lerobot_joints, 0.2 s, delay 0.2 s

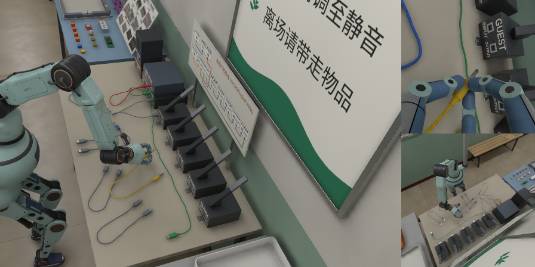R joints 40 42 109 -86 -55 86, 501 -198 65, 69 42 -59, 71 -57 42, 9, tips 0 -14 146, 7 4 144, -12 8 146. Torso joints 258. Base. Camera 128 -1348 1358, 34 64 -69, 93 -36 13
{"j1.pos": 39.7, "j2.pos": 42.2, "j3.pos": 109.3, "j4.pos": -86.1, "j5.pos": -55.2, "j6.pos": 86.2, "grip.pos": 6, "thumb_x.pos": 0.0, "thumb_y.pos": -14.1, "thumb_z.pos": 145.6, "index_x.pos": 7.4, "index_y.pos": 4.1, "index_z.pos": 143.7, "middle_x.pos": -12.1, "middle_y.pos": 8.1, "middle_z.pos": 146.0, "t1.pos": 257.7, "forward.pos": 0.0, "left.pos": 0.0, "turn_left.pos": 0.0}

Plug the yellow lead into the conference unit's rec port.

{"j1.pos": 31.3, "j2.pos": 42.7, "j3.pos": 103.5, "j4.pos": -98.6, "j5.pos": -59.0, "j6.pos": 90.3, "grip.pos": 0, "thumb_x.pos": 0.0, "thumb_y.pos": -9.5, "thumb_z.pos": 143.9, "index_x.pos": 6.5, "index_y.pos": 4.2, "index_z.pos": 143.8, "middle_x.pos": -8.7, "middle_y.pos": 1.8, "middle_z.pos": 144.2, "t1.pos": 257.6, "forward.pos": 0.0, "left.pos": 0.0, "turn_left.pos": 0.0}
